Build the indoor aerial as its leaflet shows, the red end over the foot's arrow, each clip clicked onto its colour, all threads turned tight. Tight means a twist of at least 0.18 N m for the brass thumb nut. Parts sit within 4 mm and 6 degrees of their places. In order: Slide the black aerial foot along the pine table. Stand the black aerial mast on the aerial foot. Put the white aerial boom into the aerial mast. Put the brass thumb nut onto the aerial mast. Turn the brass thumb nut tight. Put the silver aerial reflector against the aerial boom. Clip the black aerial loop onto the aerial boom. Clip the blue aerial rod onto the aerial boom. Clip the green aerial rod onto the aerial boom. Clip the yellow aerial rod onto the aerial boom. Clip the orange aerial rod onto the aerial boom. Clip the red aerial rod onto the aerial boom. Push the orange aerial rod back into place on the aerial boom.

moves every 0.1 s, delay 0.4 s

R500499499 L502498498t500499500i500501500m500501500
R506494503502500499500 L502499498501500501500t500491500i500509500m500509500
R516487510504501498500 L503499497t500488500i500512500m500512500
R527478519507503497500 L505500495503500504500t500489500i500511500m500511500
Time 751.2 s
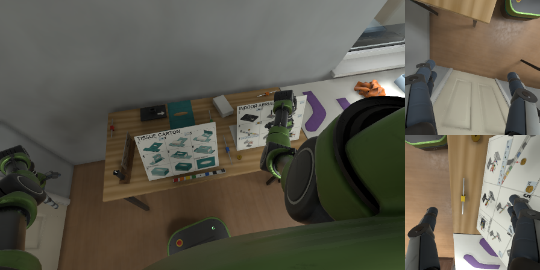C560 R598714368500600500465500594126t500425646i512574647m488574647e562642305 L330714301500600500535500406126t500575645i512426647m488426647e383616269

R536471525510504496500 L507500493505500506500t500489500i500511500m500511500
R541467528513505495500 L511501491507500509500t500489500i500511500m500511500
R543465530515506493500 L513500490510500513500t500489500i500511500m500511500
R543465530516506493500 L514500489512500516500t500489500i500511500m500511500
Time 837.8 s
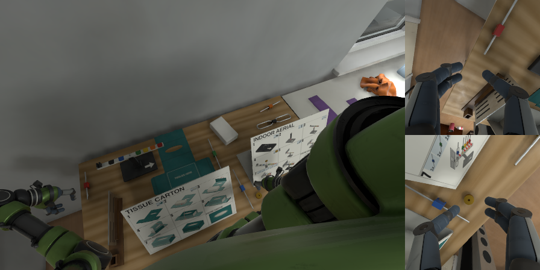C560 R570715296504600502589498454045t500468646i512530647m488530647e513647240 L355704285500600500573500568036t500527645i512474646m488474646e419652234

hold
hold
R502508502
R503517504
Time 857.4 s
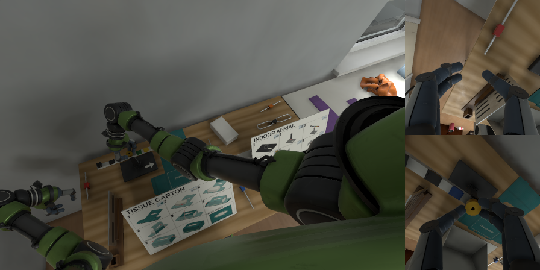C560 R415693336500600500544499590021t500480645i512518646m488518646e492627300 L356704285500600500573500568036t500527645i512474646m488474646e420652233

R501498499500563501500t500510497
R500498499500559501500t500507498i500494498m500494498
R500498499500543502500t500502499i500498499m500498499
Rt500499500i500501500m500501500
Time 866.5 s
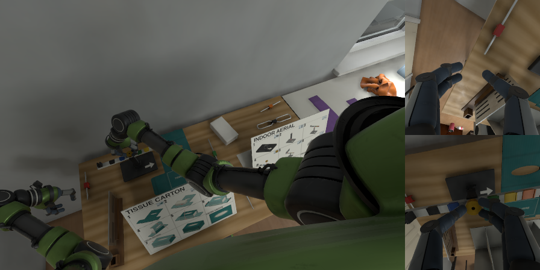C560 R415693336501600500595499531020t500481644i512518646m488518646e503640291 L356704285500600500573500568036t500527645i512474646m488474646e420652234

R501499500t500497500i500503500m500503500
Rt500497500i500503500m500503500
hold
Rt500499500m500502500
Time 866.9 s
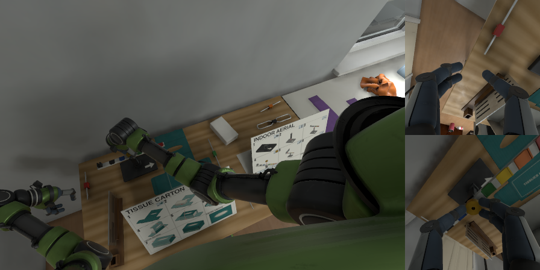C560 R415693336500600500595500469022t500480645i512519646m488519646e506643286 L356704285500600500573500568036t500527645i512474646m488474646e420652234

R501499499t500499500i500501500m500502500
Rt500498500i500501500m500502500
Ri500501500
Rt500499501
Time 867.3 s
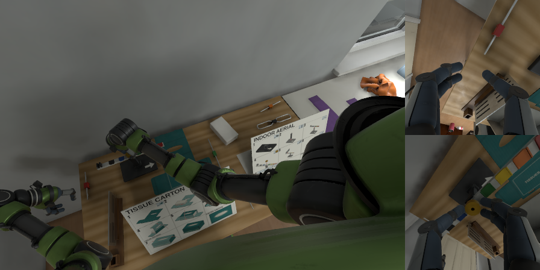C560 R415693336499600500594501467029t500477645i512523646m488522646e506643285 L356704285500600500573500568036t500527645i512474646m488474646e420652234

Rt500499501
Ri500501500
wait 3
R502498499500489500500
R502497499500470499500
R502497499500452499500
R501497499500441500500
R501498499500438501500
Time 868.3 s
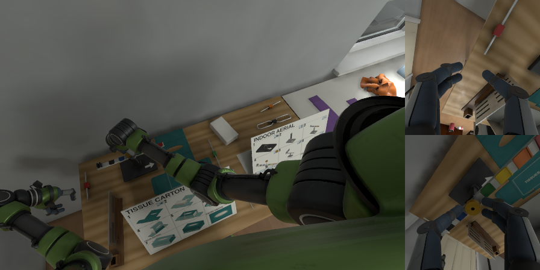C560 R415693336500600500595500468033t500474646i512524646m488524646e506643285 L356704285500600500573500568036t500527645i512474646m488474646e420652234

R500498500500437502500
R500498500500437501500
R500498499499437501500
R501499499499437500500
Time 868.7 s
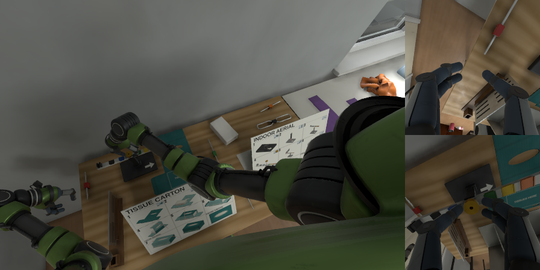C560 R415692336501600500598499519033t500474646i512525646m488524646e504640289 L356704285500600500573500568036t500527645i512474646m488474646e420652234

R501500499499437500500
R502500499499448500500t500505500i500496500m500496500
R502500498499468501500
R502500498500497501500t500505500
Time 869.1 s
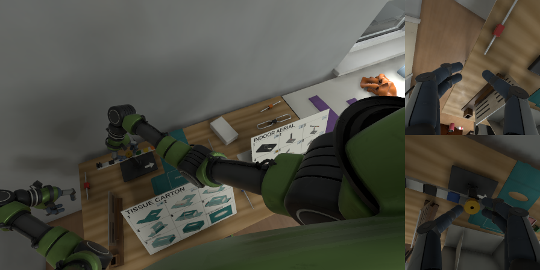C560 R415692336500600501561499579033t500474646i512525646m488524646e497633297 L356704285500600500573500568036t500527645i512474646m488474646e420652233

R501500499500526500500t500501499i500499500m500500501
R502500500500547500500t500505499i500498500m500498500
R502499500500558500500t500509497i500494498m500493498
R502499499500562500500t500513495i500490497m500490496
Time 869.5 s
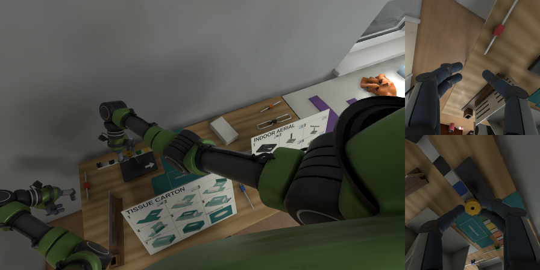C560 R415692336500600500513500599026t500478646i512522646m488521646e488621303 L356704285500600500573500568036t500527645i512474646m488474646e420652233

R501499499500563501500m500491497
R500498499500563501500t500511496i500490497
R501498499500563501500
R501498499500563501500
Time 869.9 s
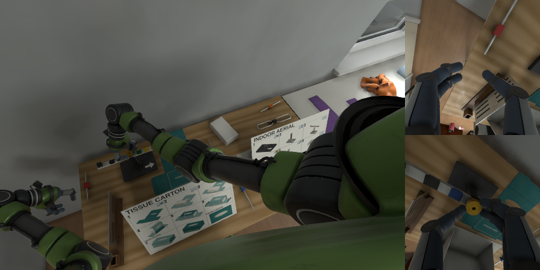C560 R415693336501600501559499581021t500481645i512520646m488519646e494629299 L356704285500600500573500568036t500527645i512474646m488474646e420652233

R501498499500563501500
R500498499500552502500t500505499i500495499m500496499
R500497499t500501500i500501500m500501500
R501497499501503501500t500499500i500502500m500502500
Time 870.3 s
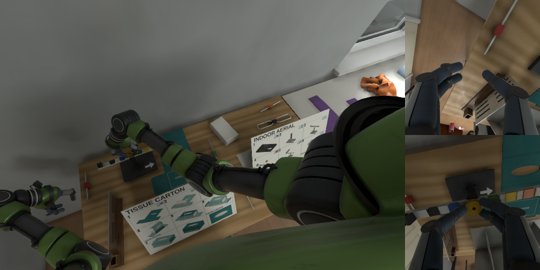C560 R415693336501600500598499522020t500482644i512520646m488519646e502639292 L356704285500600500573500568036t500527645i512474646m488474646e420652233

R501497499501474500500t500498500i500503500m500503500
R501497499500453500500t500497500i500502500m500503500
R501497499500442500500i500502500m500502500
R501498499500438500500i500501500
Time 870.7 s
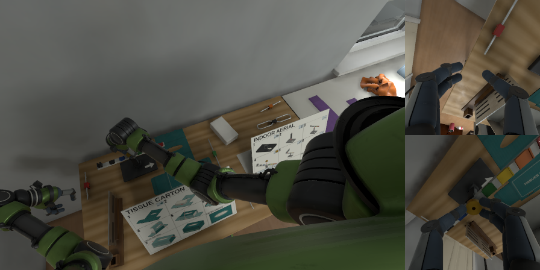C560 R415693336500600500595500470022t500481645i512521646m488520646e506642286 L356704285500600500573500568036t500527645i512474646m488474646e420652234

R501498499500437501500
R501498499499437501500i500499500
R501498499499437501500t500499500
R501498499499437501500t500498500i500499500m500501500
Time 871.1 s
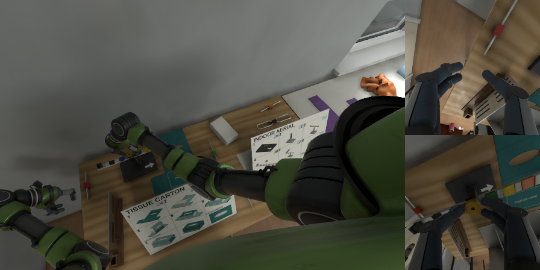C560 R415692336501600500598499519028t500478645i512524646m488522646e504640289 L356704285500600500573500568036t500527645i512474646m488474646e420652234

R501500500499437500500i500501500
R501500499499448500500t500504500i500496500m500496500
R501500498499468500500t500504500
R502500498500497500500t500504500i500496500
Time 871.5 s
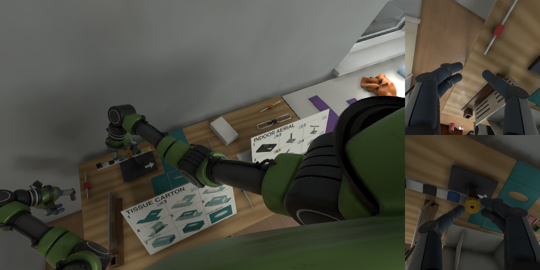C560 R415692336500600501561499579029t500477645i512523646m488523646e497633297 L356704285500600500573500568036t500527645i512474646m488474646e420652233

R502500499500526500500m500499500
R502500499500547500500t500506498i500496499m500496499
R502499500500558501500t500511496i500492498m500492498
R501499499500562501500t500512495i500491497m500492497
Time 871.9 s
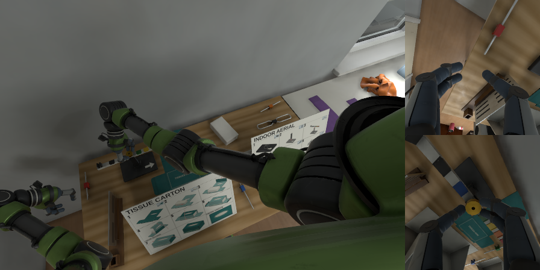C560 R415692336500600500513500599024t500479645i512520646m488520646e487621303 L356704285500600500573500568036t500527645i512474646m488474646e420652233

R501499499500563501500i500489497m500492498
R501499499500563501500t500510497i500490497m500493498
R501498499500563501500t500508498i500491497m500494498
R501498499500563501500t500507498
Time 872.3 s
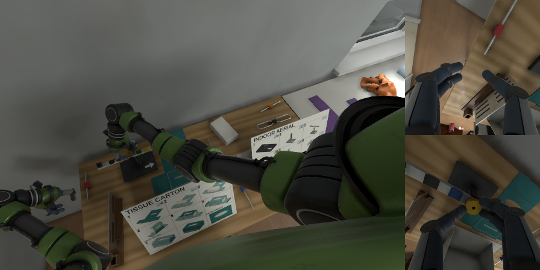C560 R415693336501600500559499581021t500481645i512520646m488518646e493629300 L356704285500600500573500568036t500527645i512474646m488474646e420652233

R501499499500563501500i500492498
R500498499500552501500t500504499i500496499m500497499
R500498499500532501500t500501500i500501500m500500501
R500498499500503501500t500499500i500502500m500502500
